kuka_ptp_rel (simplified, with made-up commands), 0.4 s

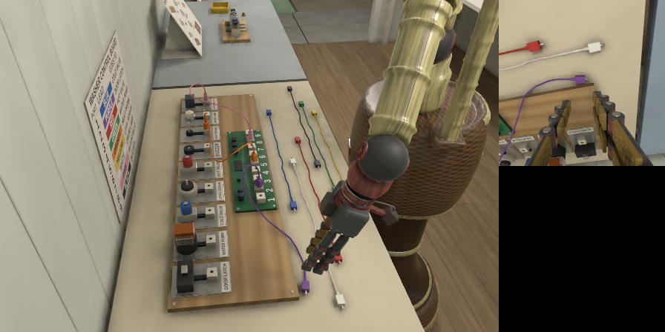R joints -73 17 47 70 -28 41 88, 309 597 118, 34 3 -94, -9 100 0, 36. Torso joints 275. Base. Camera 349 1178 807, 13 -78 -62, -99 -15 -1

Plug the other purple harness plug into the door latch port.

PTP_REL {A1 0.03, A2 2.56, A3 1.77, A4 -1.05, A5 -1.93, A6 -2.88, A7 2.48}
